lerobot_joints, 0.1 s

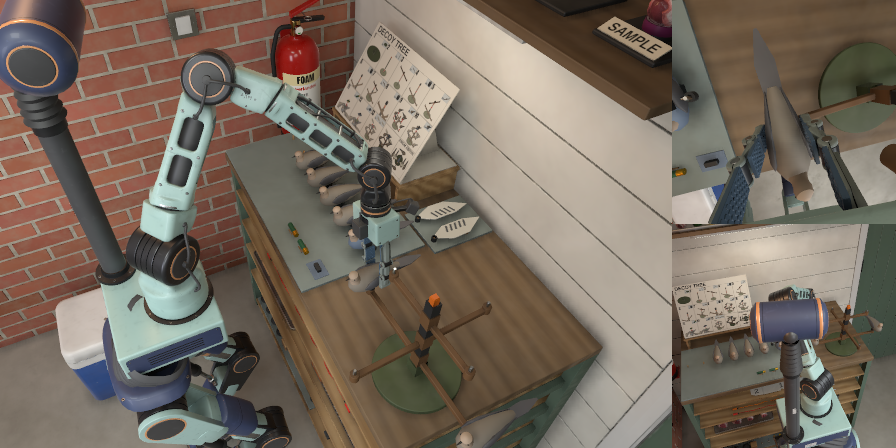R joints -34 29 -57 112 22 50 -37, 457 -126 135, 1 -13 -99, 7 -99 13, 47. Torso joints 328. Base. Camera 35 -785 1092, 30 63 -72, 90 -43 0
{"j1.pos": -34.1, "j2.pos": 28.7, "j3.pos": -57.0, "j4.pos": 112.1, "j5.pos": 21.8, "j6.pos": 50.3, "j7.pos": -36.8, "grip.pos": 34, "t1.pos": 327.8, "forward.pos": 0.0, "left.pos": 0.0, "turn_left.pos": 0.0}

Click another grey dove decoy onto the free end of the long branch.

{"j1.pos": -37.2, "j2.pos": 30.2, "j3.pos": -57.9, "j4.pos": 113.5, "j5.pos": 20.5, "j6.pos": 47.5, "j7.pos": -33.9, "grip.pos": 27, "t1.pos": 328.0, "forward.pos": 0.0, "left.pos": 0.0, "turn_left.pos": 0.0}
